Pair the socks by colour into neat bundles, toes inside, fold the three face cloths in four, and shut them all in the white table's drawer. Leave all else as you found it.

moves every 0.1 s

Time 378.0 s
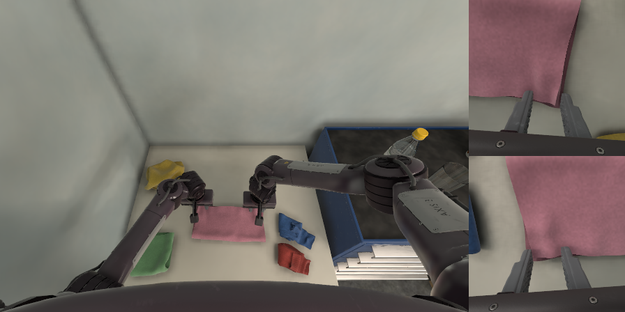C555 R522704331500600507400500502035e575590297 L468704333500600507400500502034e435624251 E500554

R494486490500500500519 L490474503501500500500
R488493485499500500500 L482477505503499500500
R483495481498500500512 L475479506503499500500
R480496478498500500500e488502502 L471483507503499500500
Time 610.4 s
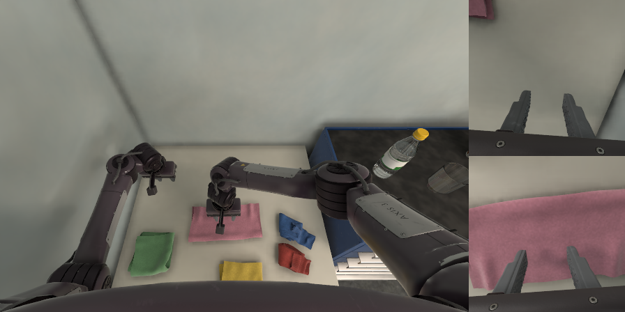C555 R493701320501600500400501497049e553595297 L436687354500598521400500500039e429621256 E500554

hold
hold
hold
hold
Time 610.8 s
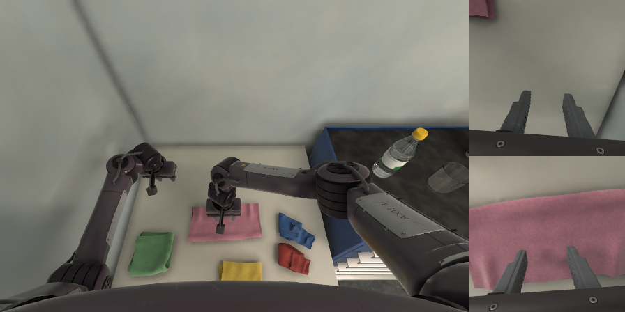C555 R492701321501600500400501497049e553595297 L436687354500598521400500500039e428621256 E500554

R501499500
hold
hold
hold
hold
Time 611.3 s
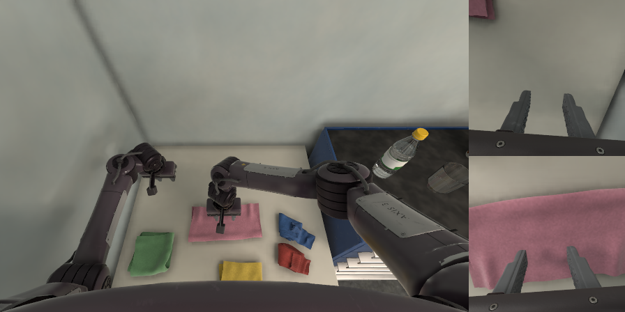C555 R493701321501600500400501497049e553595297 L436687354500598521400500500039e428621256 E500554

R501508499500499500504 L501499499
R502517499500499500507
R502520498
R502519499501499500500
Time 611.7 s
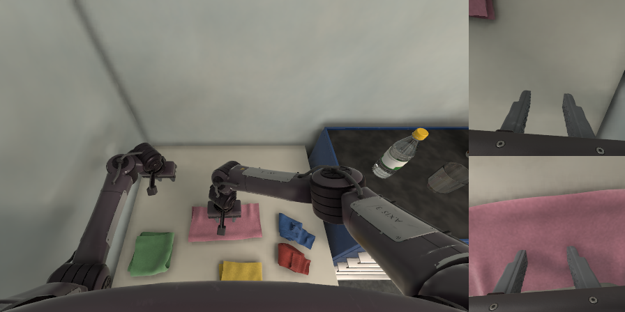C555 R493707321501600500400501496049e550597295 L436687354500598521400500500039e428621256 E500554

R501511499
hold
hold
hold
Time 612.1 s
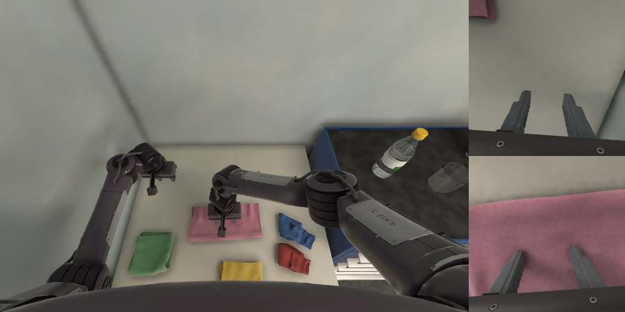C555 R493710321501600501400501495055e548598294 L436687354500598521400500500039e428621256 E500554

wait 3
R502501499
hold
hold
R501501499
hold
R501501498500500500490
hold
hold
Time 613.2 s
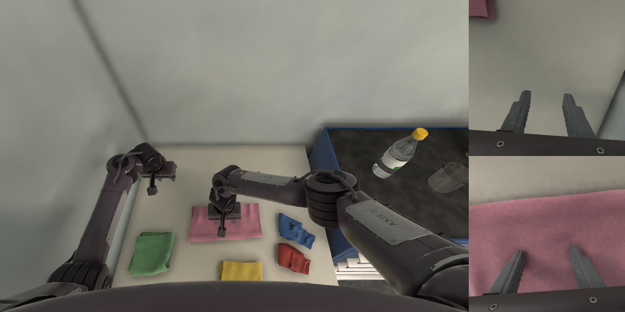C555 R493710321501600501400501495054e548598294 L436687354500598521400500500039e428621257 E500554

hold
R502501499
hold
R502501499500500500490
